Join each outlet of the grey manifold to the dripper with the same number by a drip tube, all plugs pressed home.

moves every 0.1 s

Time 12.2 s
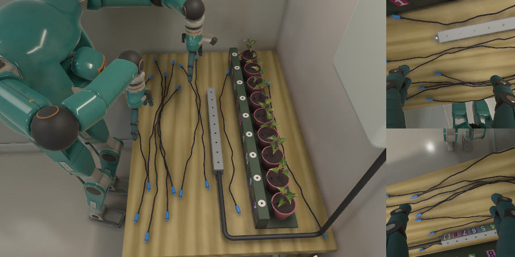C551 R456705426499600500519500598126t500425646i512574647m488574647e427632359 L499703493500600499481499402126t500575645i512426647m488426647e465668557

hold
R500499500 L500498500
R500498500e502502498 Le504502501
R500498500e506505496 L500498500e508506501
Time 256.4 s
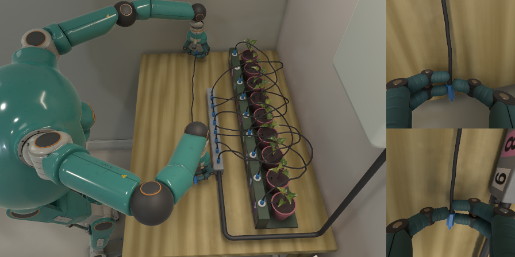C551 R500743393498600495598503519004t500489628i512510630m488511630e477660331 L501742555498600505403497523004t500511628i512491630m488489630e433672528

R500484500t500507496i500494497m500492496 L500483499t500493496
Rm500492496 Lt500493497m500508497
Rt500506497i500495498m500493497 L500500500t500494497i500505498
hold
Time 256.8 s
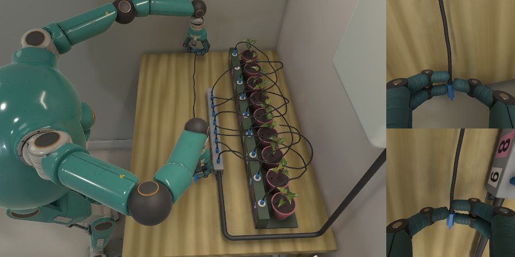C551 R500740393497600494598504519004t500489629i512510630m488511631e477659330 L501739555498600505403497523004t500511629i512490630m488489631e433669529

Rm500494497 Lt500494497m500507496
Rt500505497i500495498 Lt500495498i500504498
Lm500506497
Ri500496498m500494497
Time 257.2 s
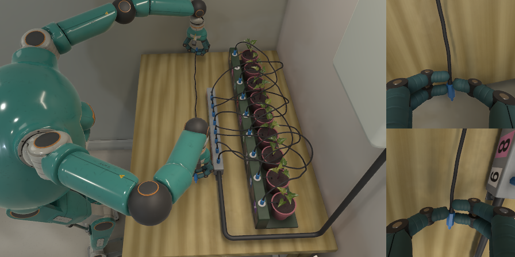C551 R500740393497600494598504519005t500489629i512510631m488511631e477659330 L501739555498600505403497523005t500512629i512490630m488489631e433669529

hold
Lt500496498
Rt500505498 Li500503498
hold
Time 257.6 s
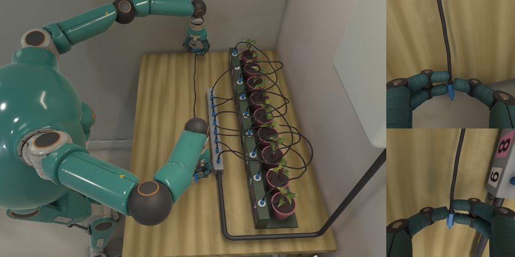C551 R500740393497600494598504519005t500489629i512510631m488511631e477659330 L501739555498600505403497523005t500512629i512490630m488489631e433669528

hold
hold
Rt500505497
R502496499502501500500 L501496500500498499500
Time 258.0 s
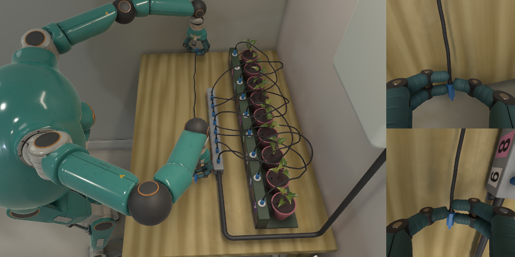C551 R500740393497600495598504519005t500488629i512510631m488511631e477659330 L501739555498600505403497522005t500512629i512490630m488489631e433669528

R505487499506502502500 L503488500499493497500
R508477500512503504500 L505479500498488495500
R511469501516504505500 L507471500497483493500
R513463503520506507500 L510464499496480491500
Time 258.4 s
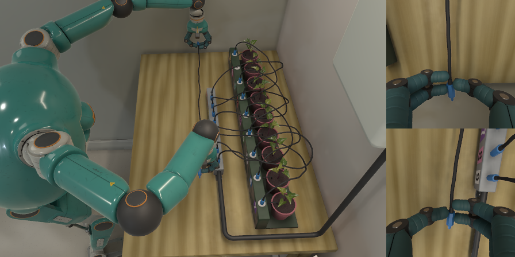C551 R503731394493599511599506515005t500489629i512510631m488511631e472657324 L504731555504600503400504506005t500512629i512490630m488489631e431664531

R514459506523508508500 L511460497495478490500e490474505
R514458508523509508500 L511459495495477490500e488472504
R513458511523510508500 L511459494496477490500e488473504
R512460515523510509500 L512462493496478490500e487476502
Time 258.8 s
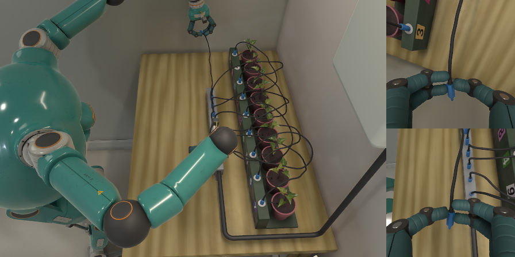C551 R510710399485586549599515503005t500489629i512510631m488511631e467656318 L510711553521598500408520467005t500512629i512490630m488489631e426652533

R511462517523511510500 L513463492496480489500
R510465520523512510500 L513465491496481489500
R509466523522512510500 L513466489496481490500
R508468525521512510500 L513467488496482490500
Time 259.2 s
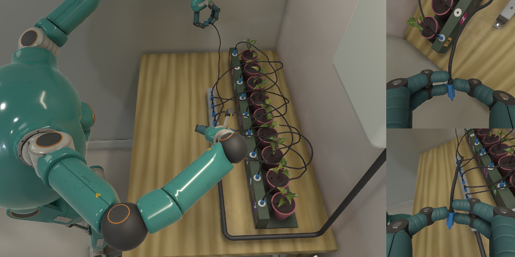C551 R515694409486562577595530493005t500489629i512510631m488511631e465656316 L515695548536593503425531441005t500512629i512490630m488489631e421643533

R507470528521513511500e500501500 L514469487495483490500
R506473532520515512500 L515472486495485491500e498485491
R505475535519515512500 L516474484496486491500e500485489
R504478538518516512500 L517476483495487491500e500487489
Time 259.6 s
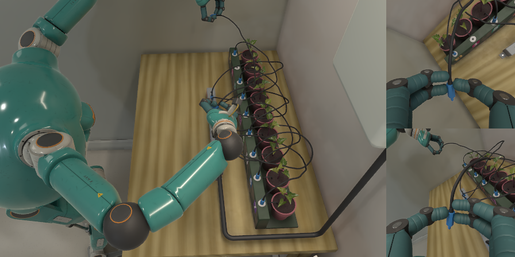C551 R518682424496535594585550485005t500489629i512510631m488511631e466657317 L522683542548588506446535424005t500512629i512490630m488489631e420636529

R503483541517517513500 L517480484495489491500
R502487546515518513500 L518483483494491491500
R502493550513520514500 L519489482493493491500
R500500552510521513500 L520495483492495491500
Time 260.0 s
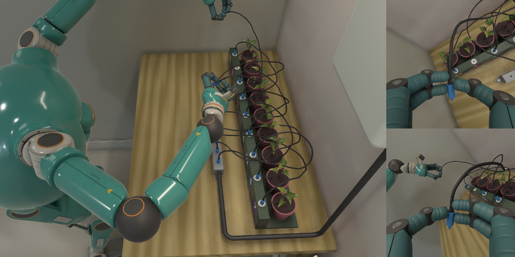C551 R520677445519516597567570475005t500489629i512510631m488511631e471660322 L531676534558581505461533414005t500512629i512490630m488489631e422634526

R499508555505523512500 L521502483491498492500
R499516555500524510500e525484549 L520509484490501492500
R498524552495525507500e524484561 L518517486489503491500
R498532546490525504500 L516522489490503491500
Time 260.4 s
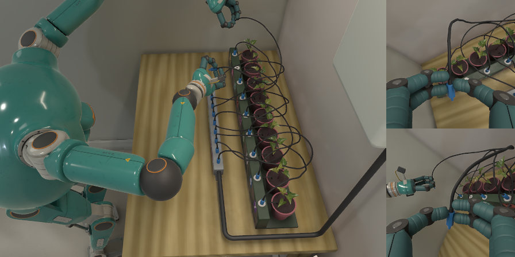C551 R520686467549523584544577453005t500489629i512510631m488511631e482655342 L539681527568573492463524410005t500512629i512490630m488489631e425640526

R498533540486523500500 L513525491490503491500
R498535533483522497500 L510528492491503490500
R498534528482521495500 L508528494492502490500
R499532524482519493500 L506527495492501489500e495521515
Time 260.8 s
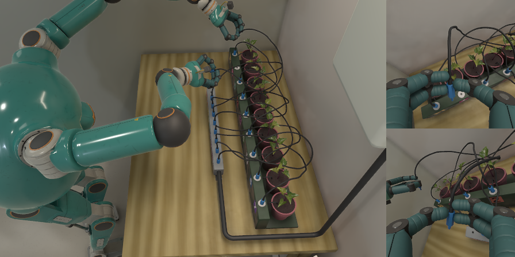C551 R520701481574537556528560425005t500489629i512510631m488511631e486651375 L544693523577561480463517409005t500512629i512490630m488489631e425650532

R499531521481518492500 L504526495493500489500
R499530518481517491500 L503526495494499488500
R498528516480516489500 L502525496494498487500
R499527514480515488500 L502525497495497487500
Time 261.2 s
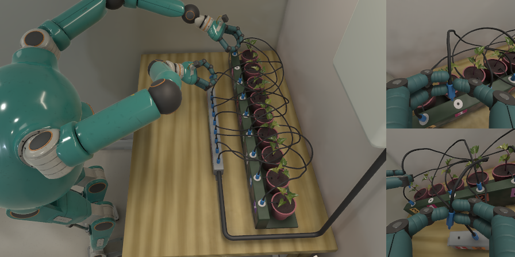C551 R520713487588538529515535407005t500489629i512510631m488511631e480655405 L546703521586546477467515407005t500512629i512490630m488489631e422660539

R499526513480514488500 L501524497495496486500
R499526511481513488500 L501523496495495485500
R499524510482511487500 L500521496496494485500
R499520508483509488500 L500518496496495485500
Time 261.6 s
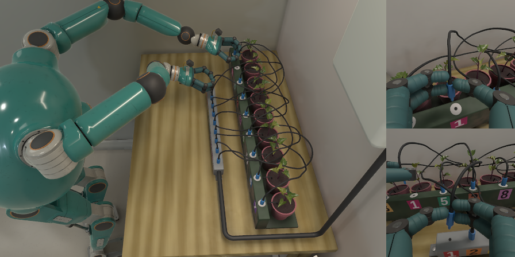C551 R519724491597522499498501400005t500489629i512510631m488511631e467669427 L546713519596522482478514403005t500512629i512490630m488489631e421674542

R499516506486508490500 L500515497497495487500
R500513505489506492500 L499512499497495490500
R500509503491504494500 L500507498498497492500
R500505501494502496500 L500506499499498494500e499518498
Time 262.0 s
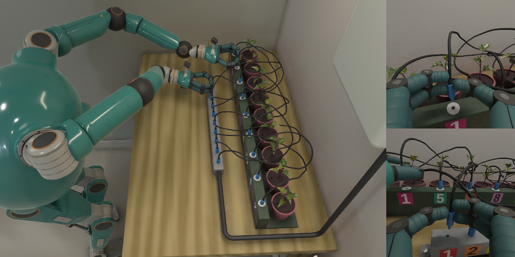C551 R519729493599510488489486402005t500489629i512510631m488511631e456683436 L546717519599508487486513402005t500512629i512490630m488489631e420686542

R500502501498501498500 Le499510499
L500501500
hold
hold
hold
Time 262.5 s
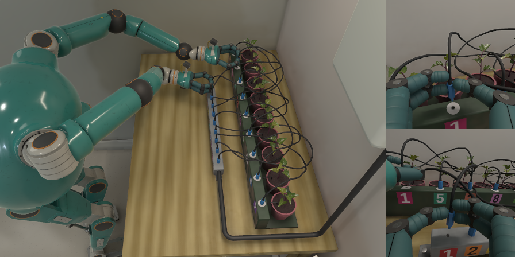C551 R519729493599509487489485402005t500489629i512510631m488511631e455685437 L546718519599506487487513402005t500512629i512490630m488489631e420689542

R500504500500500497500 L498503499500500496500
R499507500500500494500 L497506499500500492500
R498509501 L497509500500500494500
R499507500 L499507500500500497500
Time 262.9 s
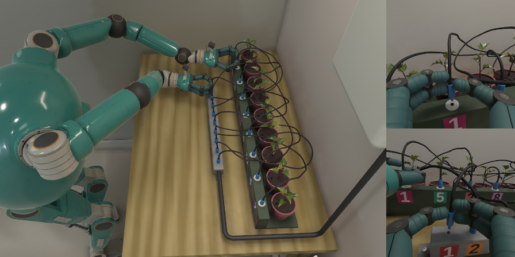C551 R519731493599504487488486402005t500489629i512510631m488511631e452689438 L546720519599499488488514402005t500512629i512490630m488489631e419694541

R501507499 L501506500
R502505500t500506496i500495497 L502505499t500494496i500505497m500507496
R502504500t500511493i500491495m500489494 L503504499t500489493i500509495m500511494
R502504500t500516489i500487492m500485491 L502504500t500484489i500513492m500515491
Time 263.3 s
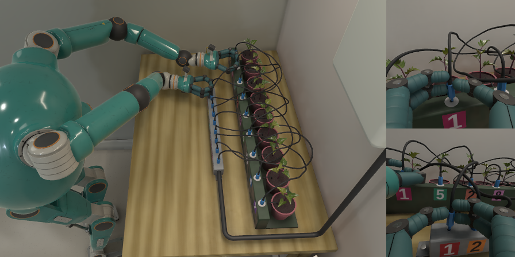C551 R519733493599504487488486402004t500489629i512510630m488511631e451692438 L546722519599498488488514402004t500511629i512490630m488489631e420696540

R500508500 L500506500
R499511500 L498510500
R499511500 Li500512493
R499511500 L500508501m500516491
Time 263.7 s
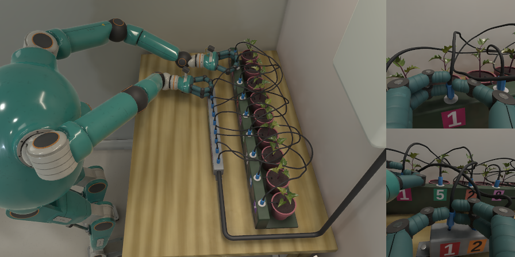C551 R519734493599503487487486402003t500490628i512509630m488511631e450694438 L546723518599497488488514402003t500510628i512492629m488489631e420698539

hold
hold
R500504500
R500498500
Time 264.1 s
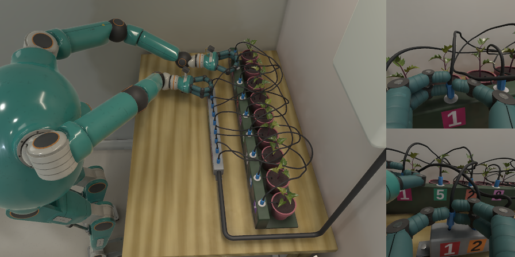C551 R519733493599504487488486402003t500490628i512509630m488511631e451693438 L546723518599497488488514402003t500510628i512492630m488489631e420698539

R500497500
R499498501
R500501501
R501504501
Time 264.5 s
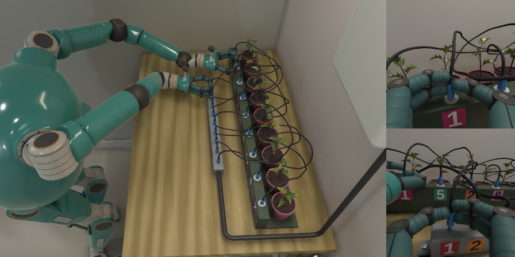C551 R519733493599504487488486402003t500490629i512509630m488511631e451692438 L546723519599497488488514402003t500510628i512492630m488489631e420698539

R503504500
R503504500
R501507500
R499510500 L500506500
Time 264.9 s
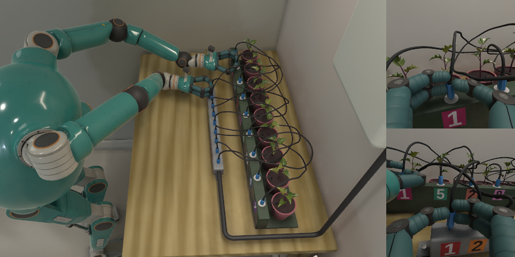C551 R519734493599504487488486402003t500490628i512509630m488511630e451693438 L546723519599497488488514402003t500510628i512492630m488489631e420698539

R499510500
hold
hold
R499509500 L500508501
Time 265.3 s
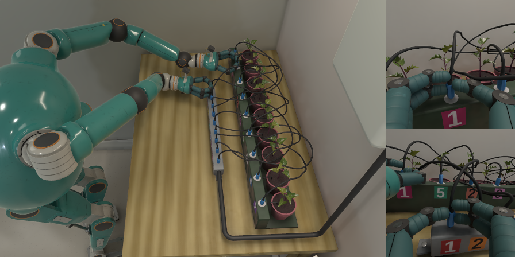C551 R519735493599503487488486402003t500490628i512509630m488511630e450694438 L546723518599497488488514402003t500510628i512492630m488489631e420698539

R498511500 L500510501
R498515500 L500514501
R499519500 L501518501
R500519500 L501520501
